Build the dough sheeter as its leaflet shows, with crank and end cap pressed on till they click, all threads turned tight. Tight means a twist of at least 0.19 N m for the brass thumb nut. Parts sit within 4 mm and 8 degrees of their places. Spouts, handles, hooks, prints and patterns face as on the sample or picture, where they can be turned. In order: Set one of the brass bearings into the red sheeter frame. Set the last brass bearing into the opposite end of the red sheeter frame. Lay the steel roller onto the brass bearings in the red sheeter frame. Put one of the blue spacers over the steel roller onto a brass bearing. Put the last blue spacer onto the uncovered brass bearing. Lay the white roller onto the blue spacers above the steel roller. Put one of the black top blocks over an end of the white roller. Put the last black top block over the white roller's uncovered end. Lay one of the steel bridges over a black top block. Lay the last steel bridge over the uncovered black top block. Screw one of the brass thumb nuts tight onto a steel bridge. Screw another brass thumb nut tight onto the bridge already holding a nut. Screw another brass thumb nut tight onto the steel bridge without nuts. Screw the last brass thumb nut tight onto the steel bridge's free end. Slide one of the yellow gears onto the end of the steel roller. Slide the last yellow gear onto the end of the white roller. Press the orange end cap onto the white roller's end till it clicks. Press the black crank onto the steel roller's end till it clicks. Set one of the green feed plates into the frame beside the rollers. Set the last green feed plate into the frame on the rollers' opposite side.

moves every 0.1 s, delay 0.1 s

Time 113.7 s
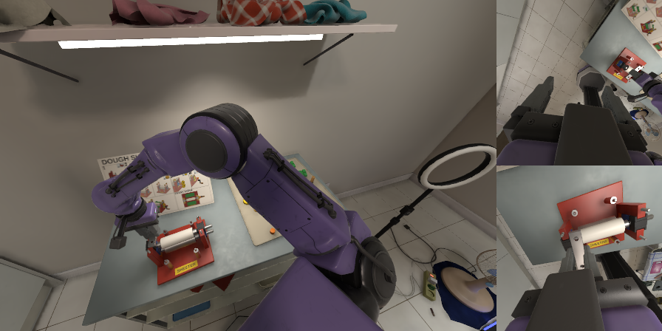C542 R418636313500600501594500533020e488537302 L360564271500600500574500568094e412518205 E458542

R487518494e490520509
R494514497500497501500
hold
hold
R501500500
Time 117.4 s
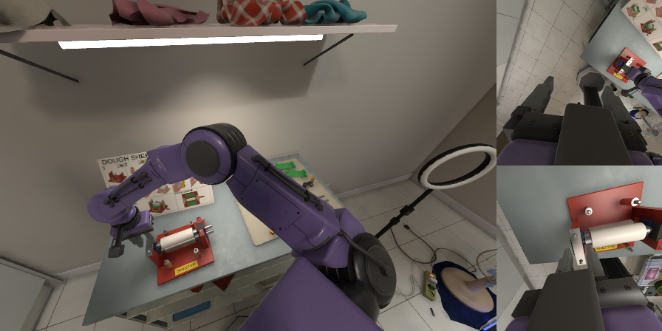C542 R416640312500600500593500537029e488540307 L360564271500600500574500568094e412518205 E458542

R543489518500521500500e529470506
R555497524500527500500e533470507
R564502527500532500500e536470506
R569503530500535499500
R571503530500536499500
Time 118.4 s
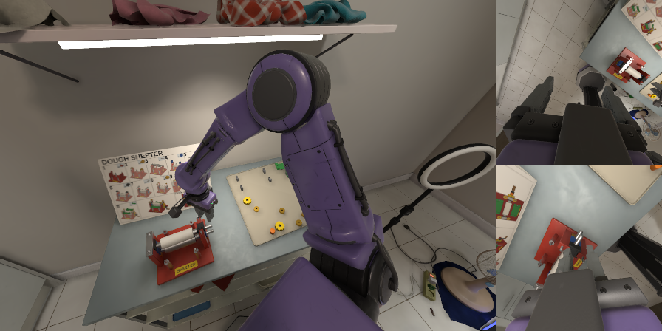C542 R465637333499600501589501454029e515519309 L360564271500600500574500568094e412518205 E458542

R572505529500536499500
R572505529500535499500
R572506528500535499500e528496505
R573506528500535499500
R574506527501535499500
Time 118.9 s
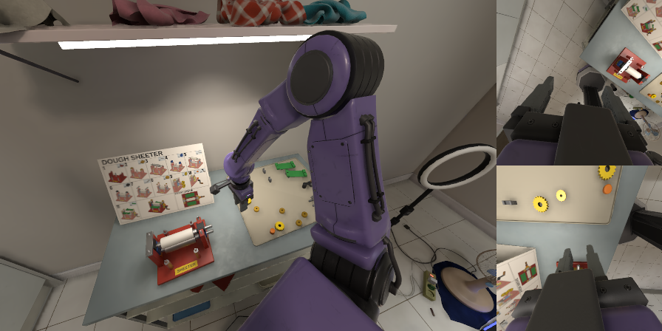C542 R499640347500600500547500412029e531516311 L360564271500600500574500568094e412518205 E458542

R574507527500535499500
R574507527501535499500
R574507526500535499503
R574507526501535499500e527508512
R574508525501535499508e528510514
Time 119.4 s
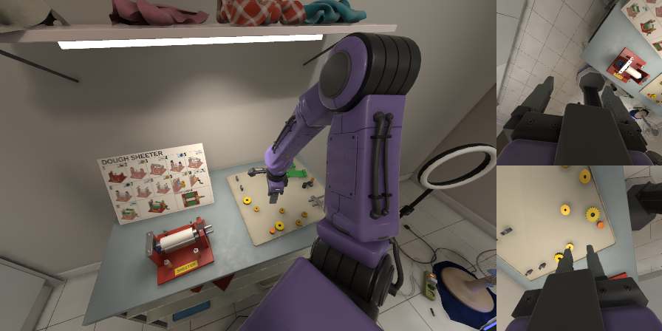C542 R531643358499600499496499400032e543517315 L360564271500600500574500568094e412518205 E458542

R575509525501535499500e528513515
R576508524500535499507e526515515
R576508525500535499500e525517516
R575508525500534498500e525520516
R572512524500533498500e525523518
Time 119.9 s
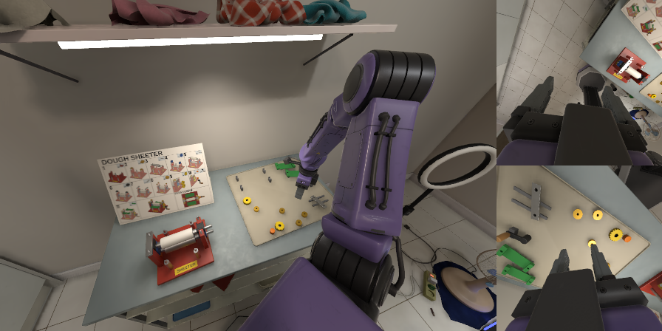C542 R559646367499600499450499414044e553522320 L360564271500600500574500568094e411518205 E458542

R567517522500530499500e524527519
R556526518501525499500e522531521
R542533514501519499500e519533521
R527536509501512498500e515531518
R515533506501506499500e511527515
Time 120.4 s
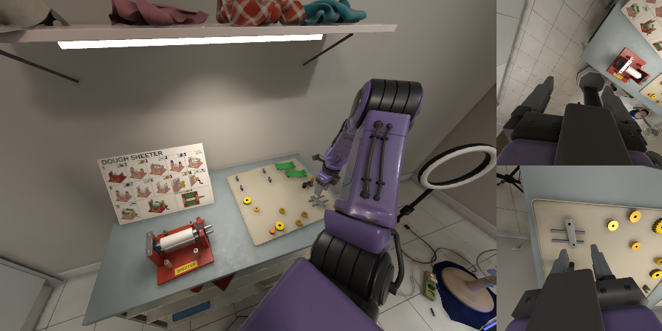C542 R587657375499600499417499444044e565537330 L360564271500600500574500568094e411518205 E458542

R507525503501502499500e506519510
R502516502e503513507
R500508501e501506503
hold
R500501500
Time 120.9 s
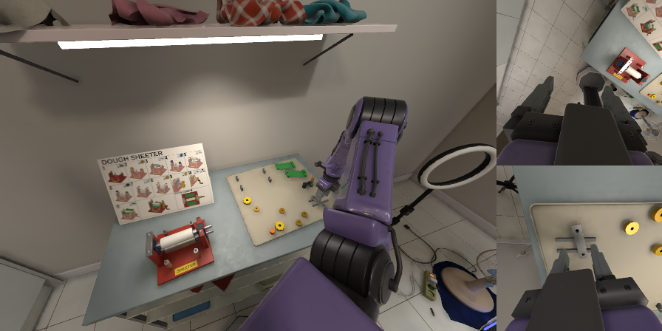C542 R589666376500600500415500447044e567543333 L360564271500600500574500568094e412518205 E458542

hold
hold
R500504500500499500500
R499510499500497500500
R498519499500496500500
R498525499
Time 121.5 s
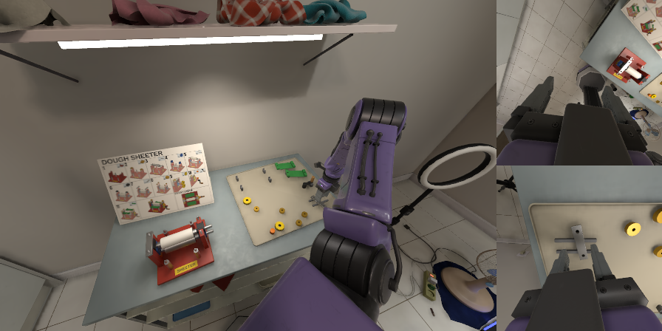C542 R589668376500600500416500446044e568544334 L360564271500600500574500568094e412518205 E458542

R499523500500498500500
R500516500
R500508500
hold
hold
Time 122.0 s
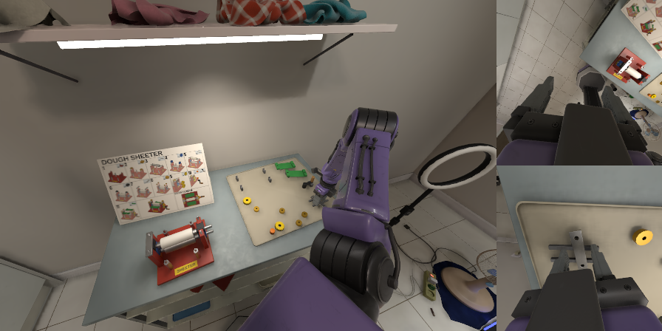C542 R589676376500600500417500444044e569550336 L360564271500600500574500568094e411518205 E458542

hold
hold
R500500500500500500460
R500500500500500500460
R500499500500500500468
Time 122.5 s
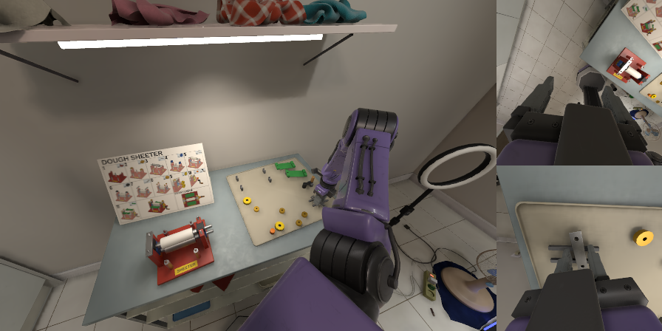C542 R589677376500600500417500444020e569550336 L360564271500600500574500568094e412518205 E458542

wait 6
R499499500
hold
hold
R500494500
R500487499
R500473500
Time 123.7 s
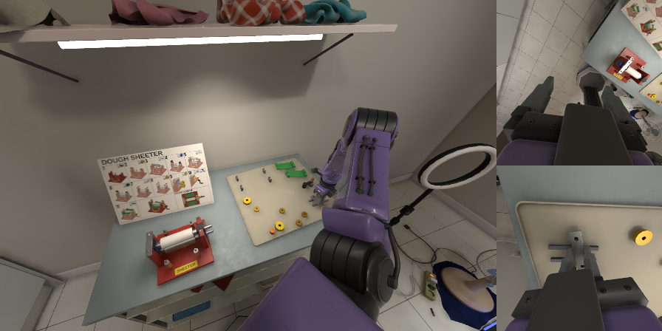C542 R589675376500600500417500444020e569549335 L360564271500600500574500568094e411518205 E458542

R498461498500499500500
R492448498500495500500e488461481
R483443494499490500500e485457476
R470447491499482500500
R457457487499474500500e474462477
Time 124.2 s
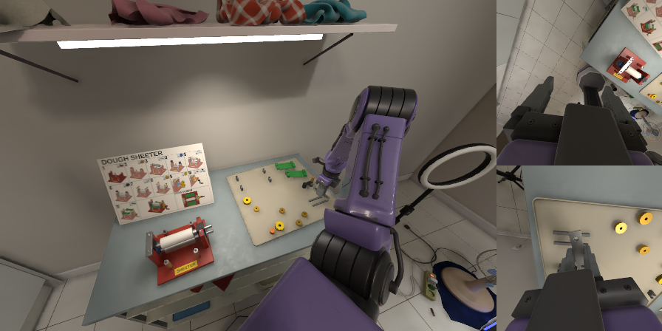C542 R585656375500600500422500438020e565536330 L360564271500600500574500568094e411518205 E458542

R443472484500465500500e469468481
R434483481500459500500e470474483
R427490479499456500500e473480484
R426491478499455500500e477483484
R426492477499454500500
